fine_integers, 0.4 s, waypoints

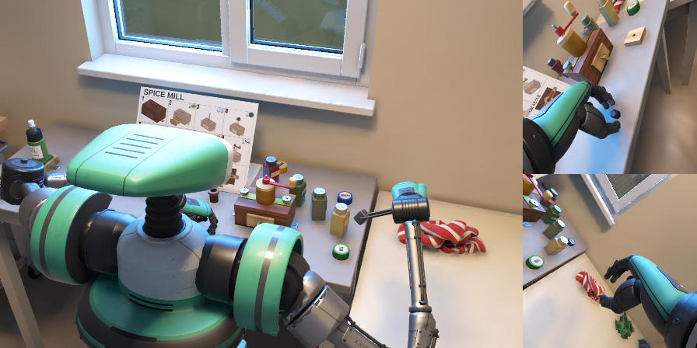R 430 -420 251, 41 -20 -89, 89 29 35, 33, tips 15 23 124, 24 71 125, 6 71 125, -10 40 66, -21 39 60. L 452 132 24, 0 0 -100, -70 71 0, 34, tips 15 -22 125, 24 -71 126, 6 -71 125, -10 -40 66, -21 -39 59. Base. Camera -641 -399 1064, 79 25 -57, 30 -95 0
43018,-41991,25149,16339,21120,1296,3327,1509,2267,12398,2396,7086,12522,614,7104,12515,-1005,4038,6614,-2148,3885,5962,45171,13234,2423,11894,-29074,-33,3375,1528,-2241,12470,2351,-7129,12554,574,-7103,12539,-1014,-3987,6584,-2105,-3918,5931,0,0,0

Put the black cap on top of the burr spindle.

43014,-41980,25154,16338,21120,1296,3347,1523,2277,12400,2403,7157,12523,616,7092,12513,-1008,4045,6619,-2124,3882,5967,45216,13206,1149,11899,-29078,-18,3367,1538,-2249,12471,2349,-7134,12552,572,-7097,12535,-1022,-3977,6580,-2117,-3926,5949,-1,3,3
